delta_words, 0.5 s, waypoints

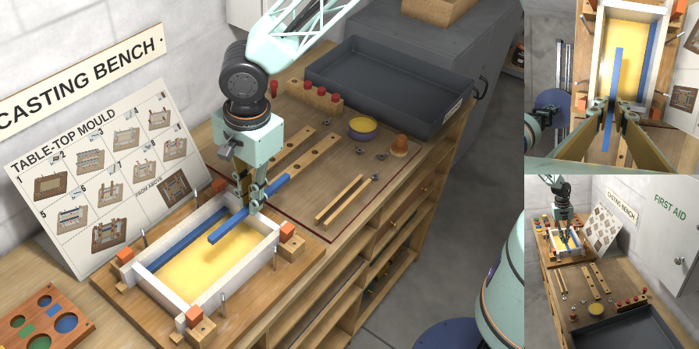R -29 834 771, 1 100 1, -75 0 66, 14. Camera 996, 0 70 72, 100 0 0

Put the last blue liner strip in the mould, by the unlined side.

R left 65 down 16 near 85 tipnear 1 ccw 1 close 5
